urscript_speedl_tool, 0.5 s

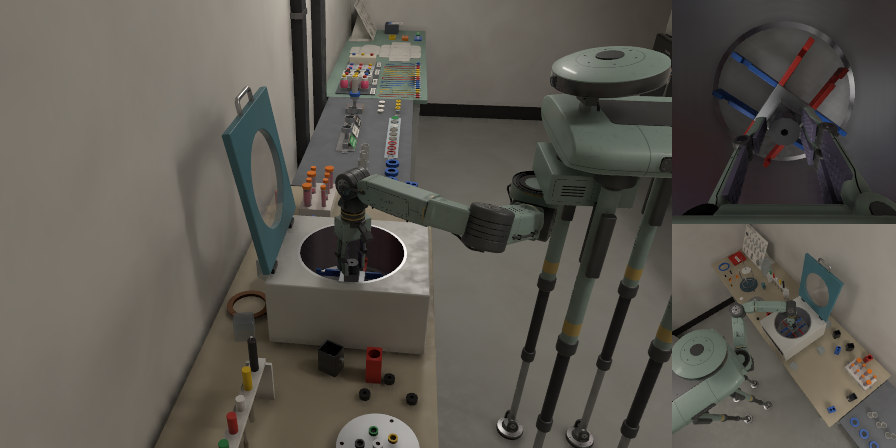R 40 879 1248, 0 100 0, -88 0 -47, 44. Base. Camera 1036, 0 52 86, 100 0 0

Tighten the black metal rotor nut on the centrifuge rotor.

speedl(in_tool([0.000, 0.000, 0.000, 0.00, 0.00, 0.01]), a=5)
rq_move(212)
set_base([0.000, 0.000, 0.000])
